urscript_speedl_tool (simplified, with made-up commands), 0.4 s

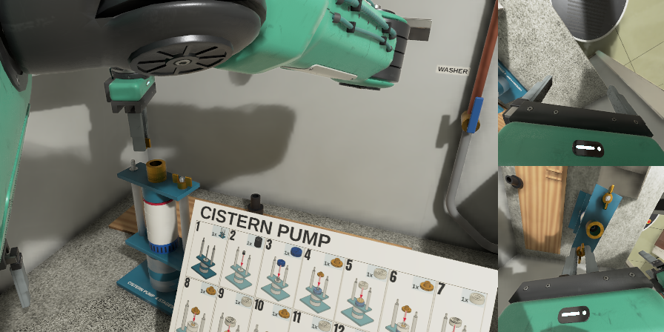R -192 308 687, 1 100 -1, -2 -1 -100, 15. L -386 460 441, 0 100 0, -93 0 -36, 110. Base. Camera 1402, 0 46 89, 100 0 0

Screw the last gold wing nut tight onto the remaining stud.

right: speedl(in_tool([-0.024, 0.001, 0.037, 0.00, 0.00, 0.00]), a=5)
right: rq_move(254)
left: speedl(in_tool([0.000, 0.000, 0.000, 0.00, 0.00, 0.00]), a=5)
left: rq_move(0)
set_base([0.000, 0.000, 0.000])
